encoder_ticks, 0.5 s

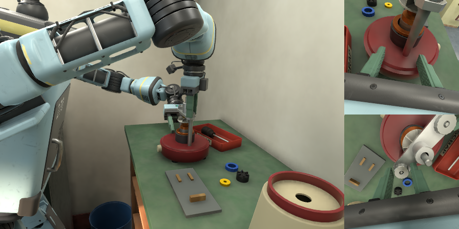R joints 129 9 -113 83 -63 76 101, 482 -10 170, 0 0 -100, 58 82 0, 32. L joints 72 45 -69 88 -53 57 -75, 488 105 66, -7 -89 -45, -100 8 0, 59. Torso joints 489. Base. Camera 221 -726 399, 25 92 -30, 97 -25 3
3511,2145,763,2992,1331,2908,3203,32,2871,2555,1265,3053,1451,2699,1194,59,489,0,0,2048

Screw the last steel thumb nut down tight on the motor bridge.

3456,2161,839,2986,1263,2966,2495,32,2869,2554,1258,3052,1438,2695,1190,59,489,0,0,2048
